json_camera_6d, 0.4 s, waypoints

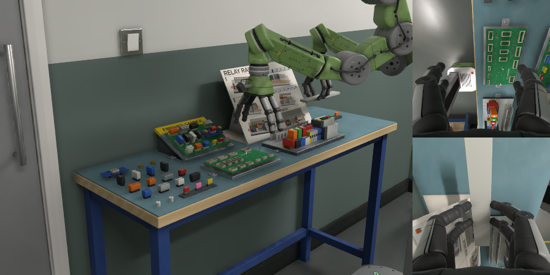R 466 -177 1992, 1 95 30, 68 21 -70, 32, tips 18 -24 146, 18 24 146, -18 24 146, -18 -24 146. L 158 -44 1446, 1 96 29, -66 -22 72, 126, tips 18 74 147, 18 -74 147, -18 -74 147, -18 74 147. Base. Camera 545, -1 -96 -29
{"right": {"position": [0.466, -0.177, 1.992], "rotation": [0.729, -0.214, 0.650, 0.685, 0.212, -0.697], "gripper": 0.032, "thumb": [0.018, -0.024, 0.146], "index": [0.018, 0.024, 0.146], "middle": [-0.018, 0.024, 0.146], "ring": [-0.018, -0.024, 0.146]}, "left": {"position": [0.158, -0.044, 1.446], "rotation": [-0.752, 0.197, -0.629, -0.659, -0.217, 0.720], "gripper": 0.126, "thumb": [0.018, 0.074, 0.147], "index": [0.018, -0.074, 0.147], "middle": [-0.018, -0.074, 0.147], "ring": [-0.018, 0.074, 0.147]}, "base": [0.000, 0.000, 0.000]}

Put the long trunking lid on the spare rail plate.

{"right": {"position": [0.373, -0.131, 1.863], "rotation": [0.735, -0.207, 0.646, 0.678, 0.211, -0.704], "gripper": 0.017, "thumb": [0.018, -0.018, 0.144], "index": [0.018, 0.014, 0.144], "middle": [-0.018, 0.015, 0.144], "ring": [-0.018, -0.015, 0.144]}, "left": {"position": [0.157, -0.044, 1.446], "rotation": [-0.752, 0.197, -0.629, -0.659, -0.217, 0.720], "gripper": 0.126, "thumb": [0.018, 0.074, 0.147], "index": [0.018, -0.074, 0.147], "middle": [-0.018, -0.074, 0.147], "ring": [-0.018, 0.074, 0.147]}, "base": [0.000, 0.000, 0.000]}
